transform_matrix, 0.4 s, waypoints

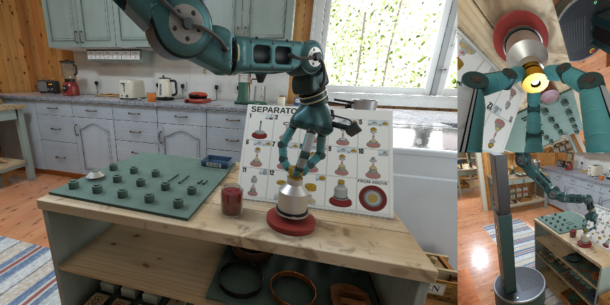R 475 -357 144, -16 18 -97, -64 73 24, 26, tips 0 -21 151, 19 11 152, -18 10 151. Base. Camera -102 -421 340, 89 37 -28, 39 -92 3
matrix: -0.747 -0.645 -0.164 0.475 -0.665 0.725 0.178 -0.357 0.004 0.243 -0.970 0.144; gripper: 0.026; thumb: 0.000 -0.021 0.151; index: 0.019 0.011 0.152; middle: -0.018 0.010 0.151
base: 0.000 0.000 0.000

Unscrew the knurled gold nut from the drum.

matrix: -0.747 -0.644 -0.165 0.474 -0.665 0.725 0.181 -0.356 0.003 0.246 -0.969 0.145; gripper: 0.033; thumb: 0.000 -0.026 0.151; index: 0.023 0.013 0.151; middle: -0.020 0.012 0.151
base: 0.000 0.000 -0.001
